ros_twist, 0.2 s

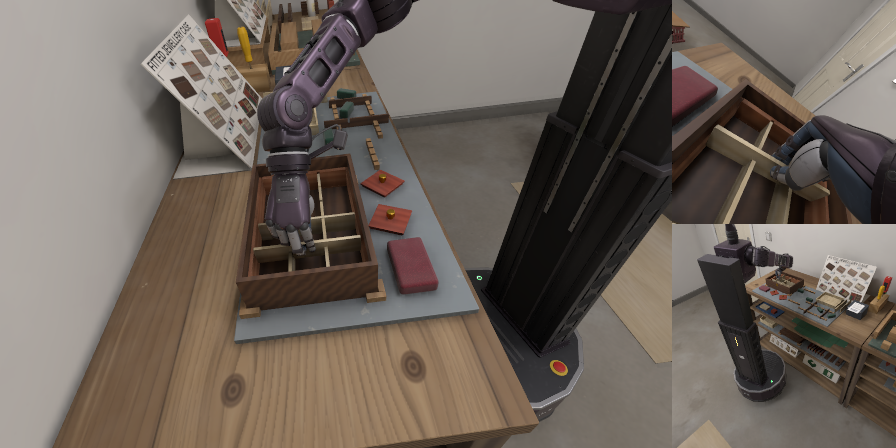R 581 35 928, -4 0 -100, 39 92 -1, 2, tips 12 29 104, 20 43 106, 5 45 105, -8 34 52, -17 34 47. Base. Camera 644 417 1319, -21 -70 -68, -93 35 -7

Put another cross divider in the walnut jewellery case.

twist: {linear: {x: 0.000, y: -0.006, z: -0.007}, angular: {x: 0.15, y: -0.01, z: -0.04}}
gripper: {position: 0.000}
thumb: {thumb_x: 0.000, thumb_y: 0.000, thumb_z: 0.000}
index: {index_x: 0.000, index_y: 0.000, index_z: 0.000}
middle: {middle_x: 0.000, middle_y: 0.000, middle_z: 0.000}
ring: {ring_x: 0.000, ring_y: 0.000, ring_z: 0.000}
little: {little_x: 0.000, little_y: 0.000, little_z: 0.000}
cmd_vel: {linear: {x: 0.000, y: 0.000}, angular: {z: 0.00}}
